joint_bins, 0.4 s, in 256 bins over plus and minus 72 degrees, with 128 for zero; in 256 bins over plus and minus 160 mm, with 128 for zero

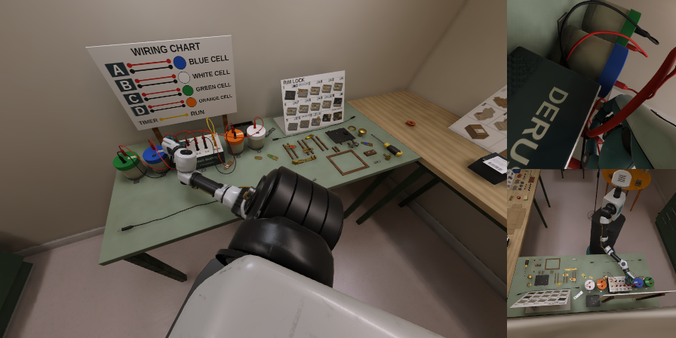R joints 17 23 70 -43 -24 -13, 588 -520 110, 36 -89 -28, 93 37 0, 2, tips 16 34 106, 19 58 109, 7 45 63, -10 43 56, -22 42 51. Torso joints 409. Base. Head -68 50. Camera 24 -76 657, 23 -60 -77, -93 -37 1

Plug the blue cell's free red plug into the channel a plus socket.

129 129 136 141 121 115 14 129 128 128 127 129 127 128 127 133 128 127 131 128 126 130 128 128 128 128 128 128
